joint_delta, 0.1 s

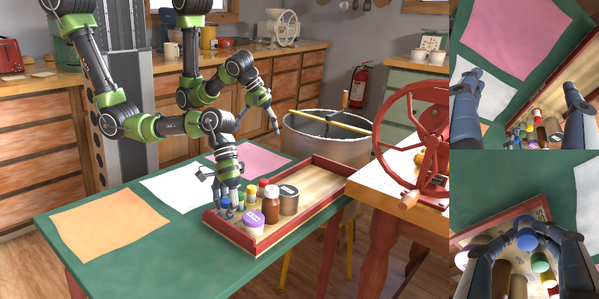R joints -21 16 89 -22 -75 -143, 592 -66 61, -4 1 -100, -96 28 4, 23, tips 0 -18 146, 12 21 146, -12 21 147. L joints -4 -9 137 -21 -93 -154, 413 241 163, 0 0 -100, 86 51 0, 126, tips 0 75 145, 12 -74 147, -12 -74 147. Torso joints 601. Base. Camera 1152 -595 582, -67 62 -41, 67 74 2

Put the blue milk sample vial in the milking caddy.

R500500499500500500514t500490500i500508500m500507500 B500500500
